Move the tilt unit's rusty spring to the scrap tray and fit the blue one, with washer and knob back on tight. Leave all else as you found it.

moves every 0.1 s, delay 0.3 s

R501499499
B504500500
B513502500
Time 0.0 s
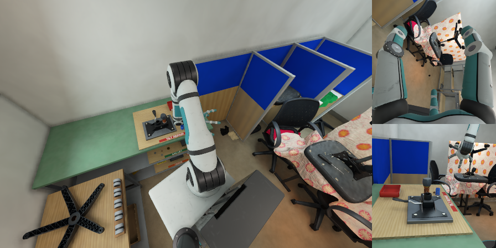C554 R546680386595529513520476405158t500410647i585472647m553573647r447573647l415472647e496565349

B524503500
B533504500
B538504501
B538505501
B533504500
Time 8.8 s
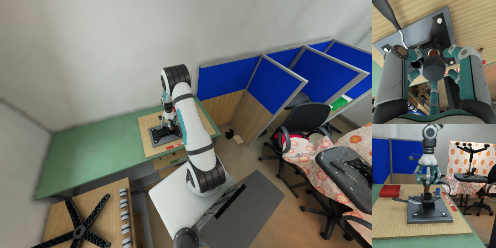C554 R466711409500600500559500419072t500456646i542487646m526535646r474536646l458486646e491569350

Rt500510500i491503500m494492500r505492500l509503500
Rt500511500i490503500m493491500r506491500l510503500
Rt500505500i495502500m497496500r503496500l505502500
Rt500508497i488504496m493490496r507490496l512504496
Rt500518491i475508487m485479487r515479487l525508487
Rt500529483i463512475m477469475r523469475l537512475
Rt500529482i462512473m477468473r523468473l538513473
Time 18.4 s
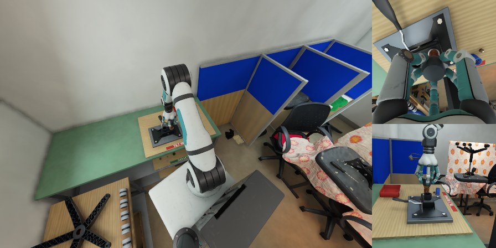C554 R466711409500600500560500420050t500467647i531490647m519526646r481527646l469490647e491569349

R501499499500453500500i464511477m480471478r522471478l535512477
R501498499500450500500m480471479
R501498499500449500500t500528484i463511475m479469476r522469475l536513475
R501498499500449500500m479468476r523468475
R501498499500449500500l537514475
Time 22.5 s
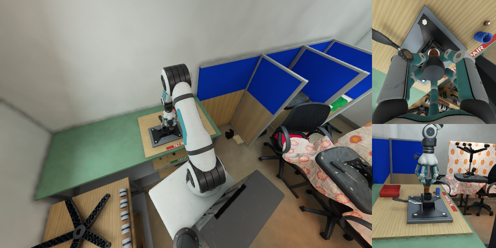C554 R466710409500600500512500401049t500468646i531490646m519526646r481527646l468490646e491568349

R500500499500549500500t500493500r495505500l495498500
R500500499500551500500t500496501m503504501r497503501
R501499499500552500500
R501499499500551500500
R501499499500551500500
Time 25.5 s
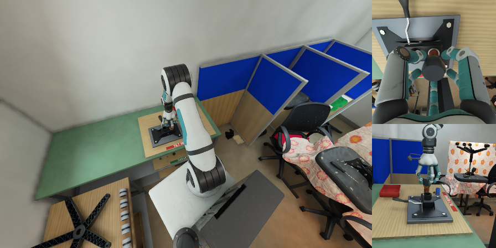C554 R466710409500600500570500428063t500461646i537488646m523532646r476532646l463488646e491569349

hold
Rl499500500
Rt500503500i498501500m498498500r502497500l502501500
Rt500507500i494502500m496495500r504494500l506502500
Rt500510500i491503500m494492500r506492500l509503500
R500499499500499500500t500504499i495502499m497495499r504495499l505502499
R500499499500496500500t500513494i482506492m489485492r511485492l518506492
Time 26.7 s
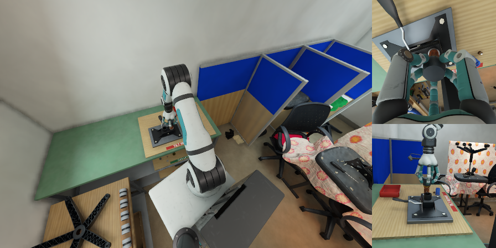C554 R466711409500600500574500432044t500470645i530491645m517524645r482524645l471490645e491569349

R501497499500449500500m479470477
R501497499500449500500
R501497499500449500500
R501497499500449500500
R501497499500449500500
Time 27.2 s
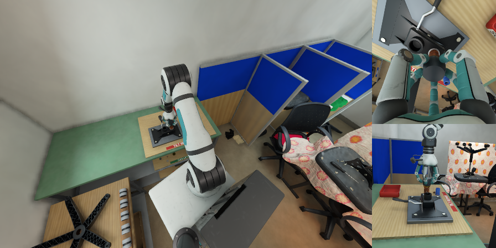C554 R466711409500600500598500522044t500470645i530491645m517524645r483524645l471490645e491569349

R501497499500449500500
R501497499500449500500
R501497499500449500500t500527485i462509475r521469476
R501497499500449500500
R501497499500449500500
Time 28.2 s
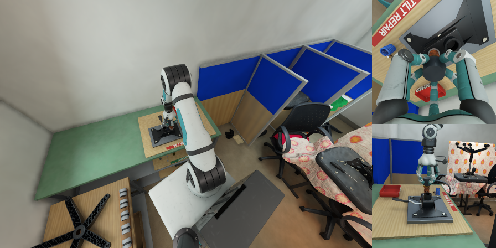C554 R466710409500600500435500576044t500470645i530491645m517524645r483524645l471490645e491569349

R501497499500449500500
R501497499500449500500
R502496499500449500500
R502496499500449500500
R501496499500450500500i462509475m480469477
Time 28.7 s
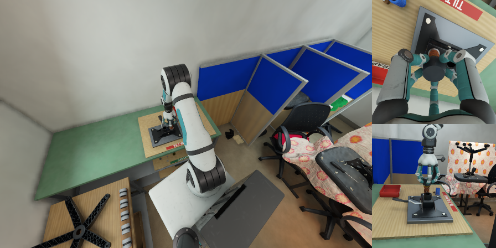C554 R466710409500600500400500499044t500470645i530491645m517524645r483524645l471490645e491569349

R501496499500450500500
R501496499500449500500
R501496499500449500500
R501496499500449500500
R501496499500449500500
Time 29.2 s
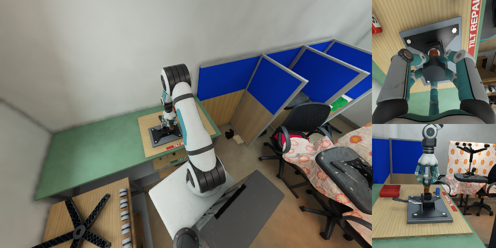C554 R466710409500600500444500417044t500470645i529491645m517524645r483524645l471490645e491568349

R501496499500462500500
R501496499500483500500
hold
hold
Rt500520490i471506484m485477485r515476485l527510485
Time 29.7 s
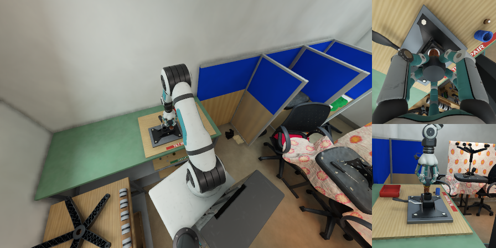C554 R466710409500600500514500401044t500470645i529491645m517524645r483524645l471490645e491568349

Rt500506498i491502497m495493497r505492497l509503497
R501496499500501500500t500499500i500500501m500500501r500500501l500500501
Ri501500500m500501500r500501500l500500499
R501498500500502500500t500500499m500500499r500500499l500500499
R501499500500507500500t500500499i500500499m500500499r500500499l500500499
R501499499500524500500t500498500i502499499m501502499r498501499l498499500
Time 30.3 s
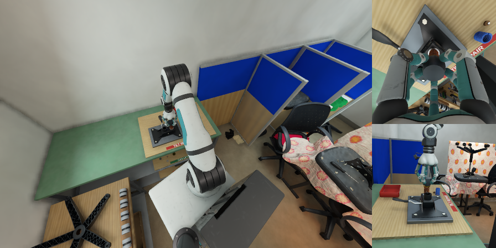C554 R466710409500600500514500401048t500467646i532490646m518526646r482526646l469489646e491568349

R501499499500542500500t500496500i503499499m502503499r497502499l497499499
R501499499500550500500t500496500i503499500l497499500
R501499499500551500500t500498500m501502500
R501499499500551500500t500499501i502499501m502502501r498503501l498499501
R500500499500551500500t500498501i503499501m502503502l497499501
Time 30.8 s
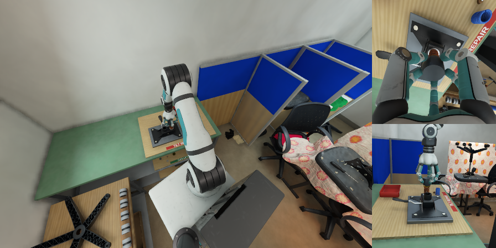C554 R466710409500600500459500409055t500463645i534489645m520528645r479528645l466489645e491568349

R500500499500551500500
R501499499500551500500r499502501
R501499500500551500500
R501499500500551500500m501501500
R501499499500551500500t500499500
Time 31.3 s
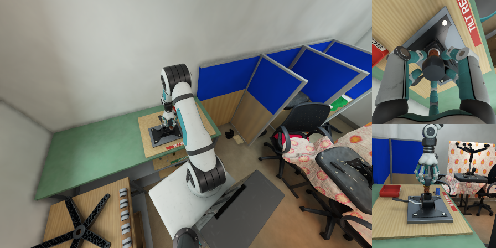C554 R466710409500600500401500483061t500461646i537488646m522531646r477531646l463488646e491568349

R501499499500551500500
R500499499500551500500
R500499499500551500500
R501499499500551500500
R501499500500551500500
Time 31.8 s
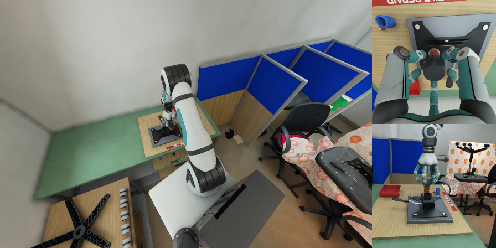C554 R466710409500600500431500572063t500460646i537488646m523532646r477532647l463487646e491568349

R501499500500551500500
R501500499500551500500
R501500499500551500500
R501499499501551500500
R501499500501551500500
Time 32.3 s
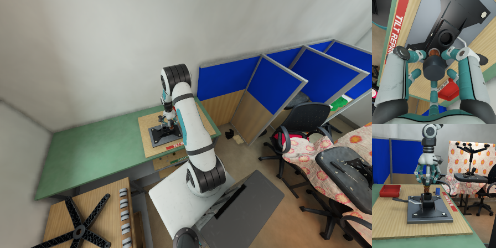C554 R466710409500600499521500598063t500460646i537488646m523532646r477532647l463487646e491568349

R501499499500551501500
R501499499500551501500
R501499499500551500500
R500499499500551500500
R500499499500551500500
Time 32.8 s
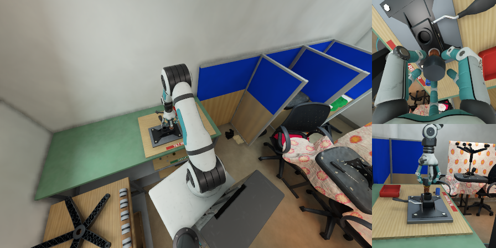C554 R466710409500600500593500537063t500460646i537488646m523532646r477532647l463487646e491568349

R501499499500551500500
R501499500500551500500
R501499500500551500500
R501500499500537500500
R501500499500516500500
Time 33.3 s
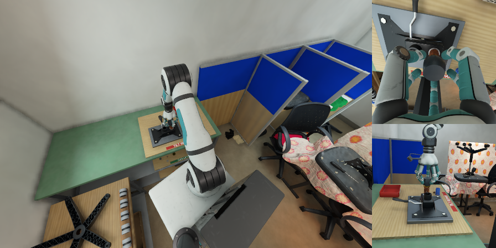C554 R466710409500600500582500443063t500460646i537488646m523532646r477532647l463487646e491568349

hold
hold
hold
Rt500503500i497501500m498497500r502497500l502501500
Rt500506500i494502500m496494500r504494500l506502500
Rt500509500i491503500m494492500r506492500l509503500
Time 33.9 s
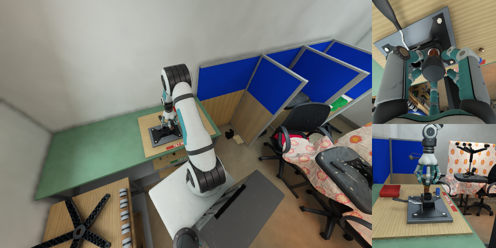C554 R466710409500600500559500419063t500460646i537488646m523532646r477532647l463487646e491568349

R500499499500498500500t500504500i496501500m497496500r503496500l504502500
R500499499500496500500t500504500i496501500m497496500r503496500l504502500
R501499499500492500500t500505498i492502497m495493497r505492496l508503497
R501499499500475500500t500517492i475507488m485480488r515479487l524508488
R501499499500458500500t500527485i463511476m478469476r523469475l536512476
R501498499500450500500t500528484i462512474m478469474r523468474l537514474
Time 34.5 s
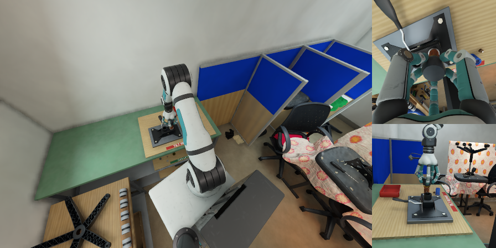C554 R466710409500600500562500422048t500468647i531490647m519526647r481526647l469490647e491568349

R501498499500449500500t500528484i461511474m477468474r523468474l537514474
R501497499500449500500i461511474
R501497499500449500500
R501497499500449500500m478468474
R501497499500449500500
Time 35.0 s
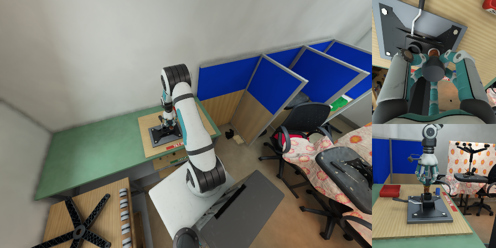C554 R466710409500600500600500493044t500469645i529491646m517524646r483524646l471490645e491568349

R501497499500449500500
R501497499500449500500
R501497499500449500500
R501497498500449500500i461510473
R501497498500449500500
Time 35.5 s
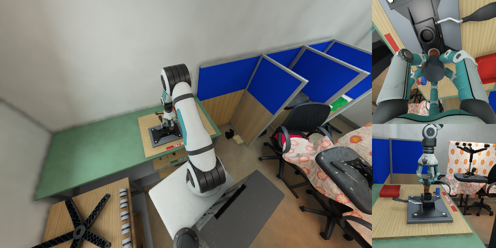C554 R466710409500600500562500579044t500470645i530491646m517524646r483524646l471490645e491568349

R501497499500449500500
R501497499500449500500
R501497499500449500500
R501497499500449499500
R501497499500449499500
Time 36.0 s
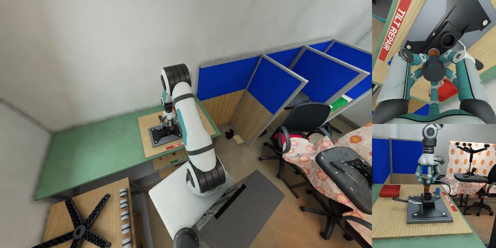C554 R466710409500600500469500595044t500470645i529491645m517524646r483524646l471490645e491568349

R502497499500449500500
R502497499500449500500
R502496499500449500500
R501496499500449500500i461509473r522467474
R501496499500450500500
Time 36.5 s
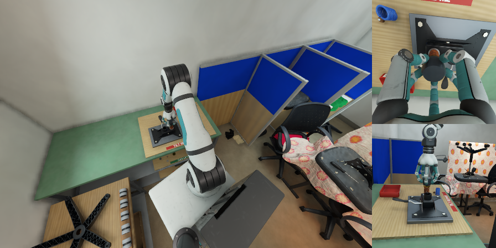C554 R466710409500600500404500528044t500470645i529491645m517524646r483525646l471490645e491568349

R502496499500449500500
R502496499500449500500
R501496499501449500500
R501496499501449500500
R501496500500449500500
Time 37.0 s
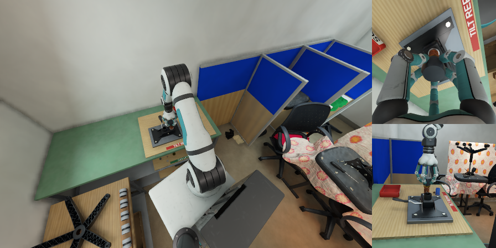C554 R466710409500600500423500436044t500470645i529491645m517524646r483524646l471490645e491568349

R501496500500449500500
R501496500500463500500
R501496500500484500500i460508473l537515474
R501496499501496500500
hold
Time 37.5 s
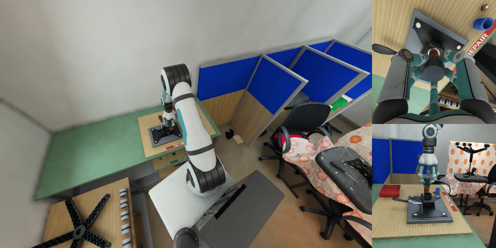C554 R466710409500600500506500400044t500469645i529491645m517524645r483524646l471490645e491568349

Rt500527485i462510475m479469476r521468476l536514476
Rt500514494i480504491m489484491r511483491l519507491
Rt500499500i499500500m499500500r500499500l501500500
R501496500500501500500i501500500m500501500r499500500l499500500
R501497500
R501498500500502500500t500500499i500500499m500500499r500500499l500500499
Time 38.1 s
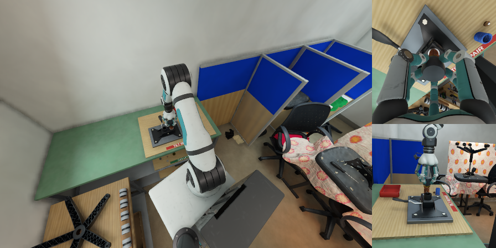C554 R466710409500600500514500401045t500469646i530491646m518524646r483525646l471490646e491568349

R501498499500503500500t500499499i500499499m500500499r500500499l500500499
R501499499500516500500t500495500i505498500m503504500r497503500l496498500
R501499499500535500500t500494501m505506500r496505500l494498500
R500500499500546500500i505498501r495505500
R500500499500550500500r498503500l497500501
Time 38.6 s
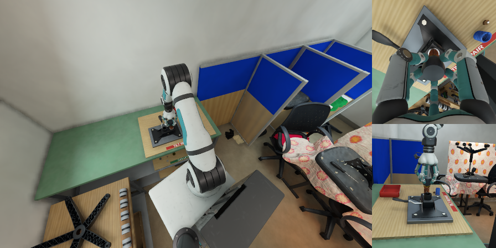C554 R466709409500600500508500400050t500466645i532490646m519526646r481527646l468489646e491568349

R501499499500550500500m501501501
R501499499500550500500
R501499499500550500500
R501499499500550500500
R501499499500550500500
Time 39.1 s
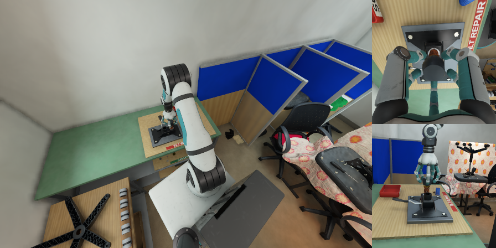C554 R466709409500600500428500431063t500461646i537488646m524532646r477532646l462488647e491568349

R501500499500550500500
R501500500500550500500
R500499500500550500500
R500499499500550500500
R501499499501550500500
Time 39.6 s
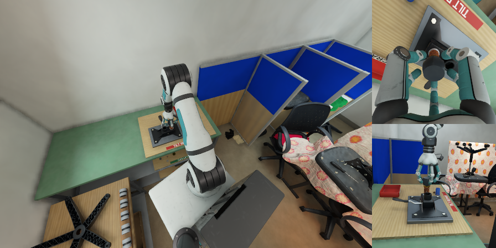C554 R466710409500600500402500520063t500461646i537488647m523532647r477532646l462488647e491568349

R501499499501551500500
R501499499500551501500
R501499500500552501500
R501499500500553500500
R501499499500552500500
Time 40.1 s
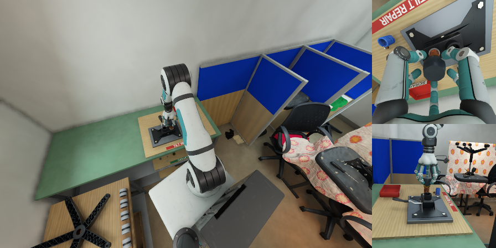C554 R466710409500600500461500592063t500461646i537488647m523532647r477532646l462488647e491568349

R501500499500552500500
R501499499500553500500
R500499499500553500500
R500499499500552500500
R501500499500551500500
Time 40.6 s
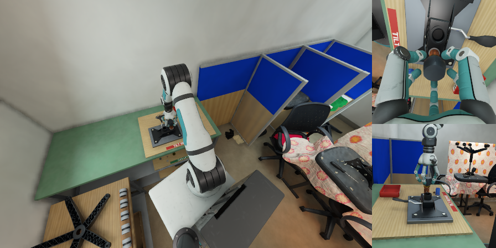C554 R466710409500600500557500582063t500461646i537488647m523532647r477532646l462488647e491568349

R501499500500550500500
R501499500501533500500
R501499499501512500500
hold
hold
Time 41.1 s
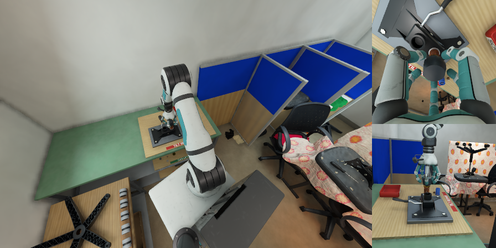C554 R466710409500600499600500502063t500461646i537488647m523532647r477532646l462488647e491568349

Ri499500500m499499500l502500500
Rt500504500i496501500m497496500r502497500l505501500
Rt500507500i493502500m496496500r504494500l505502500
R501499500500499500500t500509500i496502500m496495500r506492500l505502500
R501499500500496500500t500504500i495502500m497495500r502496500l505502500
R501499499500491501500t500499500i496502500m497495500r502496500l505502500
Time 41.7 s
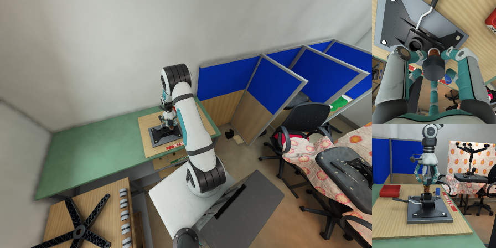C554 R466710409500600500600500497056t500465646i534489647m521529647r479530646l466489647e491568349

R501499499500474501500t500511495i485505493m491487493r509488493l515505493
R501499499500456500500t500523489i471509483m482475483r519475483l529509483
R500499499500449500500t500530483i461511473m477468473r524469474l537513473
R500498499500448500500l537513474
R501498499500447500500t500529484i461510474m477468473r525469474
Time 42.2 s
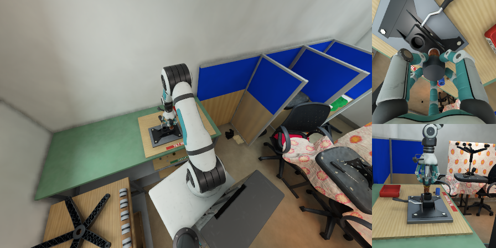C554 R466710409500600500593500536046t500469646i530491646m518524646r482524646l471490646e491568349

R501497499500447500500
R501497499500448500500
R501497499500448500500
R501497499500447500500
R501497499500447500500
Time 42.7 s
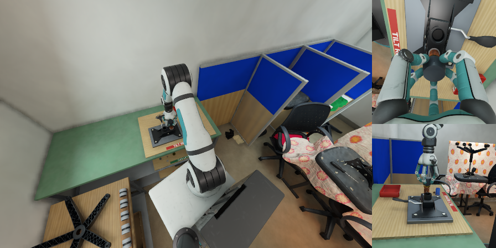C554 R466710409500600500520500598044t500470645i530492646m518524646r482524645l472491645e491568349

R501497499500447500500
R501497499500447500500
R500497499501448500500
R500499499501451500500i461509474r526470475
R501499499500470500500
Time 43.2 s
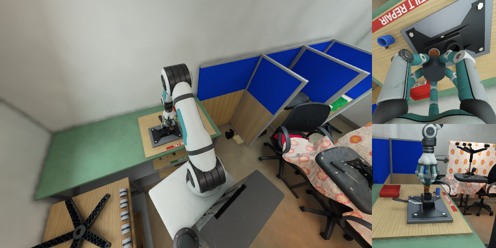C554 R466709409500600500427500569044t500470645i530492646m518524646r482524645l472491645e491568349

R501499499500490500500
hold
hold
R501495499
R502490500
